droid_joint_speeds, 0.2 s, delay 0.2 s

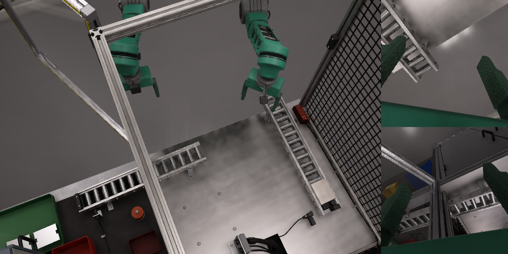R joints 21 -63 71 112 81 -165 69, 255 -315 225, 5 7 -100, 21 97 7, 104. L joints -21 -6 40 90 107 165 -100, 427 63 199, 7 -6 -100, -74 -67 -1, 104. Torso joints 457. Base. Camera 924 -391 1387, -39 15 -91, 39 92 -2

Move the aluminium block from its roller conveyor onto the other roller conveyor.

[0.00, 0.01, 0.01, -0.01, 0.00, 0.00, -2.09, 0.00, 0.00, -0.72, -0.10, 0.89, 0.10, -0.10, 0.09, 0.00, 0.000, 0.000, 0.000, 0.00]
